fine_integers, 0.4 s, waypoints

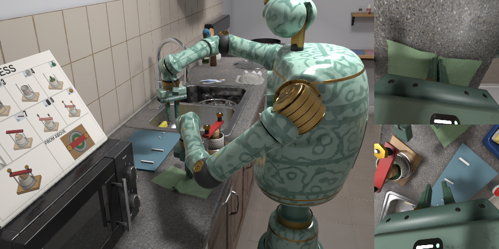R 484 -187 186, 0 0 -100, 78 62 0, 25. L 387 -34 13, 0 0 -100, -95 32 0, 3. Base. Camera 128 1126 726, 20 -90 -39, -98 -21 -4
48409,-18747,18580,13598,28306,23,2548,38715,-3421,1341,-18329,25473,41,291,0,0,0

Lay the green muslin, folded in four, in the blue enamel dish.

48457,-18754,18546,13600,28310,20,2548,38651,-3312,1505,-18220,25548,59,1291,2,-11,-3
